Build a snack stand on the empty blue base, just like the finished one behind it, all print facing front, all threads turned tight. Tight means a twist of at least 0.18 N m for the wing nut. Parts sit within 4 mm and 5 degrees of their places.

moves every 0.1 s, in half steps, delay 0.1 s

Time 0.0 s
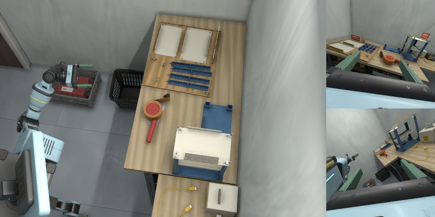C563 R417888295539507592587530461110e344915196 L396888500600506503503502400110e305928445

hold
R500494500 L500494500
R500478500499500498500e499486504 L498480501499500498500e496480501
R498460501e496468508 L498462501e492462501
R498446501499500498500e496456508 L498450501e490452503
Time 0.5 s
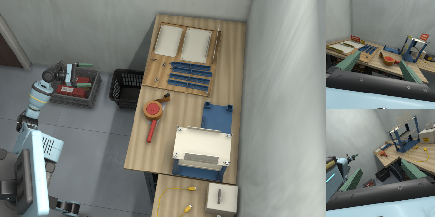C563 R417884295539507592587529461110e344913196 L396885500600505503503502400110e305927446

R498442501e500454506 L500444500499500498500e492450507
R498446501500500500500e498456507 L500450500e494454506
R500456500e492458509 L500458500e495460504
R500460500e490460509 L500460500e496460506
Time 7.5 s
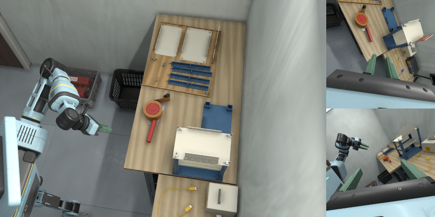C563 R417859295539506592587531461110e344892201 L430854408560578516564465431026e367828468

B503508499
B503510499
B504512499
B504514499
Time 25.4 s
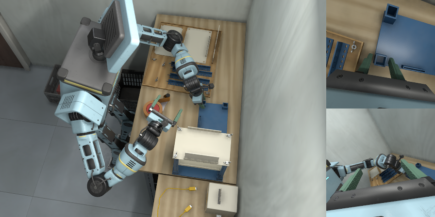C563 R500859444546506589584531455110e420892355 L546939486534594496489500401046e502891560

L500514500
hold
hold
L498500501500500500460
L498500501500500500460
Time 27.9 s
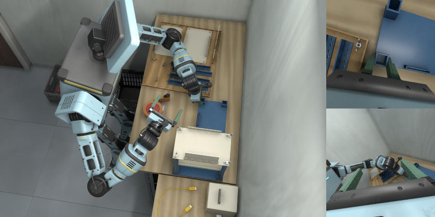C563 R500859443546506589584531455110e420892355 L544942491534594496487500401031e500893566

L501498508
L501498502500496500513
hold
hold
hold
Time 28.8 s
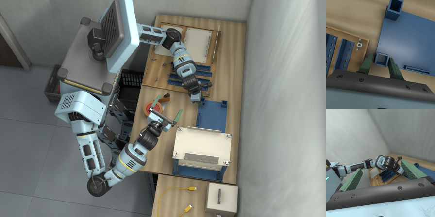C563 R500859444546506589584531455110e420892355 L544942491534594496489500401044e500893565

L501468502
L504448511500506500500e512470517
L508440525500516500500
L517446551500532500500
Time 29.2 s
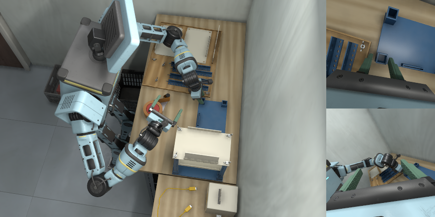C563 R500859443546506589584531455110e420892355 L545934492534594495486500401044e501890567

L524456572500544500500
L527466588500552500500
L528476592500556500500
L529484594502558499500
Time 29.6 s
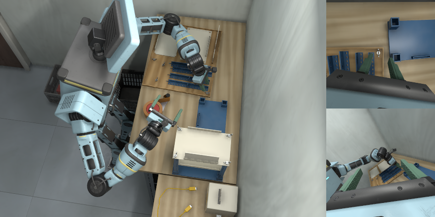C563 R500859444546506589584531455110e420892355 L550925509530594484454500411044e499882583

L529486594502560499500
L527490594502558499500
L527492596502558499476
L525496597502560499500
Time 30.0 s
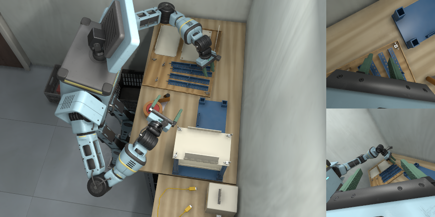C563 R500859444546506589584531455110e420892355 L555922529521594473421500439044e492876598

L527496596500560500500
L525500597500558500500
L525504595502558499500
L524510593502558499500
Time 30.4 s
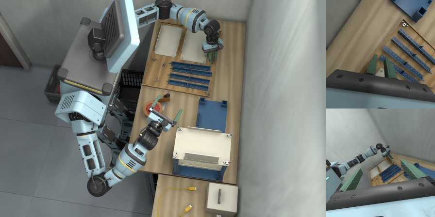C563 R500859444546506589584531455110e420892355 L561922550507594466402500479020e489873604

L522514587502554499500
L516516568502542499500
L511514547502530499500
L506510525502516499500
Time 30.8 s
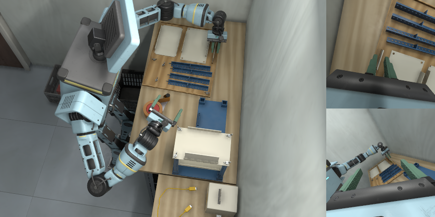C563 R500859444546507589584531455110e420892355 L565924567495594465401500514020e492872600

hold
hold
hold
hold
L497510499501502502500
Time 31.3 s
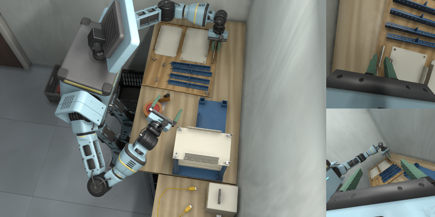C563 R500859444546506589584531455110e420892355 L566925569494594466402500518020e493872599

L495520497501504502500
L494526496500504500500
L495528497
L496530499500502500500
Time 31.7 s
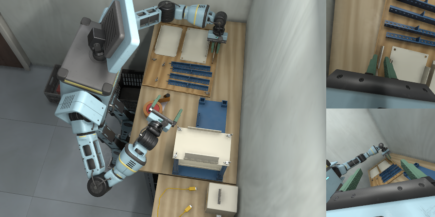C563 R500859444546506589584531455110e420892355 L565928568493594467402500520020e493873598

L500528500
L500526500
L500520500
L500510500
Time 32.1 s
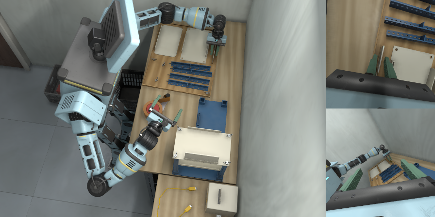C563 R500859444546506589584531455110e420892355 L564935568492594467402500521020e493876597

hold
hold
L500500500500500500480
hold
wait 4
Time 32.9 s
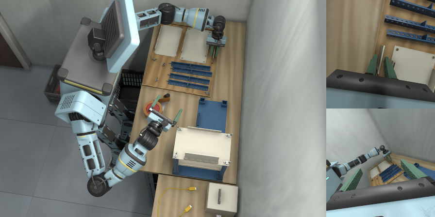C563 R500859444546506589584531455110e420892355 L564936568492594467402500521020e493876597

hold
hold
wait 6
L500492500
L500482500
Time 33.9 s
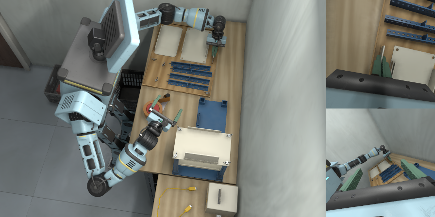C563 R500859444546506589584531455110e420892355 L564936568492594467402500521002e493876597

L498466494
L496452482
L491442459500498500500
L484440432
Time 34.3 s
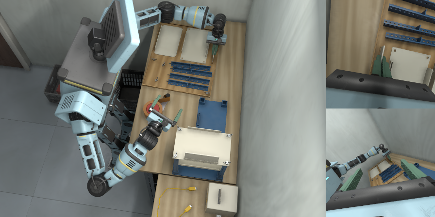C563 R500859444546506589584531455110e420892355 L564929566493594467402500521002e493874599

L476448409500498500500
L472460396
L471470387498498501500
L471478385
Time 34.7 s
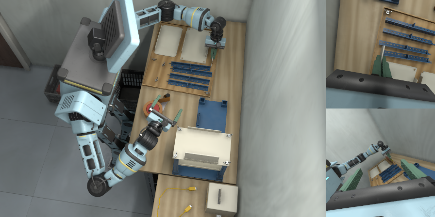C563 R500859444546506589584531455110e420892355 L559918548493594467402500519002e494872598

L470484383500498500500
L470488383500498500500
L470492383498498501500e528502451
L470498383498498501500
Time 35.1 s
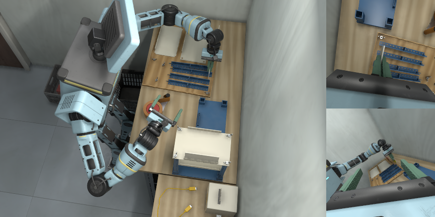C563 R500859444546506589584531455110e420892355 L553914523494594467402500518002e498873590

L470502383
L470506383500498500500
L470510383500496500500
L471516385
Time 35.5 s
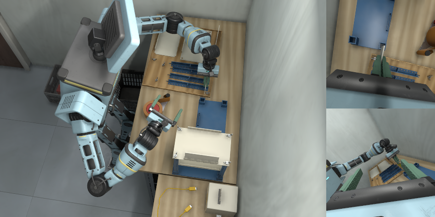C563 R500859444546507589584531455110e420892355 L547915498494594467401500516002e504874576

L471526387
L473534393497498499500
L476544409
L481548428
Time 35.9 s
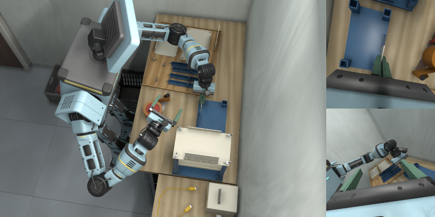C563 R500859444546507589584531455110e420892355 L541920473495594467401500515002e508878559

L488542458500498500500
L494530483
L499516496
hold
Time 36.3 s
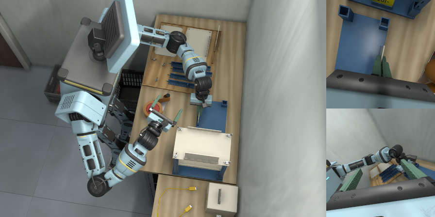C563 R500859443546506589584531455110e420892355 L538929463495594466401500513002e507881550

hold
L500500500
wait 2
L500504500
L501506502500502500500
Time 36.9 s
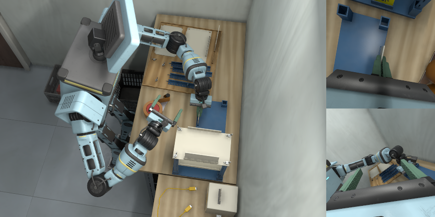C563 R500859444546506589584531455110e420892355 L538930463495594466401500513002e507882550

L501510502
L501512502
L500514500
L500512500
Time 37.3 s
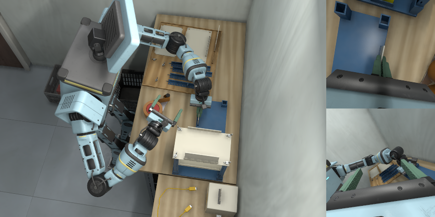C563 R500859444546506589584531455110e420892355 L538932463495594466401500514002e507883550

L500510500
L500508500
hold
hold
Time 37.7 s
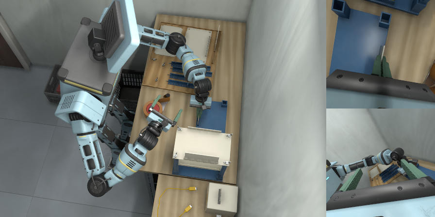C563 R500859444546506589584531455110e420892355 L538934463495594466401500514002e506884550

L500500500
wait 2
L500502500
L500506500
L500508500
L500506500
hold
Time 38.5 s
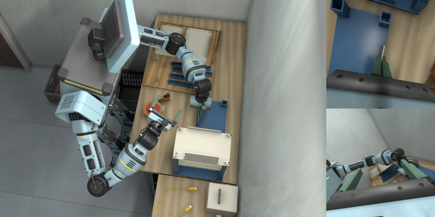C563 R500859444546506589584531455110e420892355 L538935463495594466401500514002e506884550

L500504500500500500518
hold
L500502500
hold
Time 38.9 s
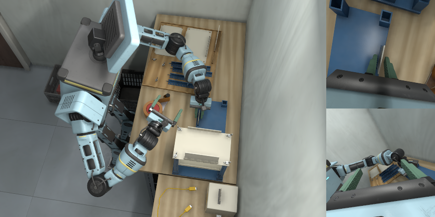C563 R500859444546506589584531455110e420892355 L538936463495594466401500514020e506884550

hold
hold
hold
hold
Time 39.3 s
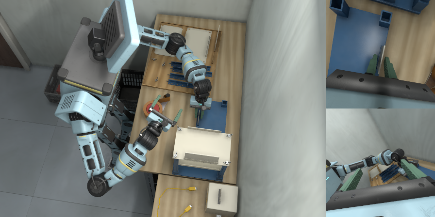C563 R500859444546506589584531455110e420892355 L538935463495594466401500514020e506884550

hold
hold
hold
L500486500
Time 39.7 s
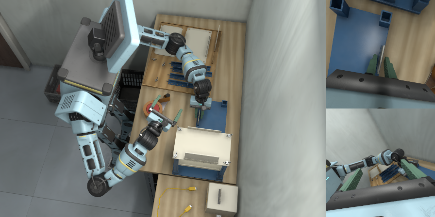C563 R500859444546506589584531455110e420892355 L538935463495594466401500514020e506884550

L501470502
L500452506500498500500
L500444513500492500500
L499454536500480500500
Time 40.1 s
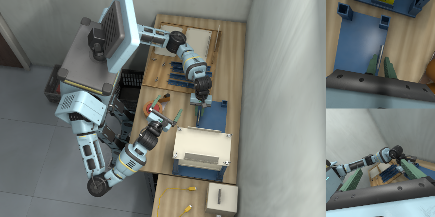C563 R500859444546506589584531455110e420892355 L538928464495594466401500513020e507882551

L499472561500466500500
L500494584501454502500
L500506597501446502500
L500512603501444502500
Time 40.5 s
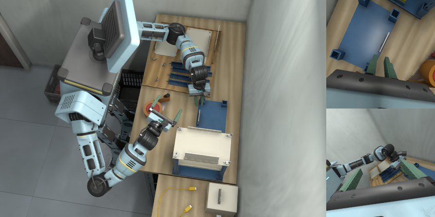C563 R500859444546506589584531455110e420892355 L538923478505594467401500485020e506880564

L499512601501444502500
L499512601501444502500
L498512604500444500493
L499514606501444502500
